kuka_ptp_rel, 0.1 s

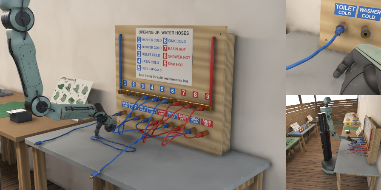R joints -23 4 79 40 -45 -15, 505 340 34, -16 48 -86, 88 47 9, 49, tips 22 9 149, 20 102 150, 8 52 90, -14 48 80. Torso joints 781. Base. Camera 158 -1727 683, 27 94 -20, 96 -28 -1

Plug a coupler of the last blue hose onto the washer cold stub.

PTP_REL {A1 -0.54, A2 0.51, A3 -0.65, A4 -1.76, A5 1.51, A6 2.78}
GRIP(47.9)
SET_thumb({thumb_x -0.9, thumb_y 0.4, thumb_z 0.0})
